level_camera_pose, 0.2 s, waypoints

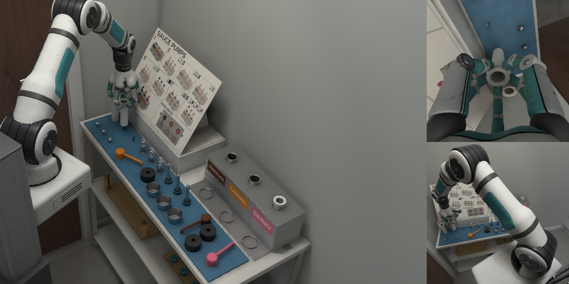R -228 1183 1617, 0 100 0, -77 0 64, 34, tips 0 -25 146, 24 -8 146, 15 20 146, -15 20 146, -23 -8 146. Base. Camera 1330, 6 64 77, 100 -9 0
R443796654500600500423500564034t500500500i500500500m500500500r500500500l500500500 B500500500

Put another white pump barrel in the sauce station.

R447790650499600501423499564020t500511495i484505492m490486491r509487492l517506491
